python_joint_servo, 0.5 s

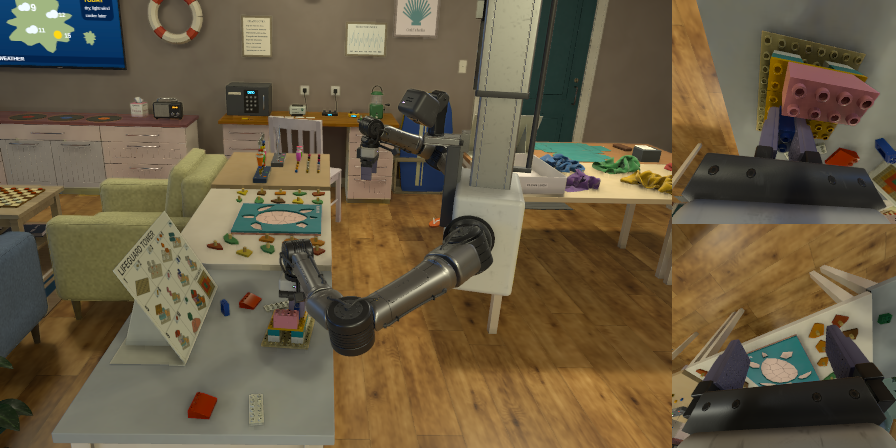R joints 107 74 -82 110 -77 111 -141, 420 -420 292, 0 0 -100, 0 100 0, 94. L joints 66 53 -68 113 78 -98 -24, 477 265 73, 0 0 -100, 99 17 0, 15. Torso joints 279. Base. Camera 65 1511 832, 22 -91 -36, -97 -25 2
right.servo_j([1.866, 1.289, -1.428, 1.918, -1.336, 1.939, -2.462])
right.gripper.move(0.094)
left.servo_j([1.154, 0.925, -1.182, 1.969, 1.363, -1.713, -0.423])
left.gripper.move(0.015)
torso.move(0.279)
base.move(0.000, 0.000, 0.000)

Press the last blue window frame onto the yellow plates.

left.servo_j([1.162, 0.925, -1.177, 1.971, 1.372, -1.723, -0.422])
left.gripper.move(0.026)
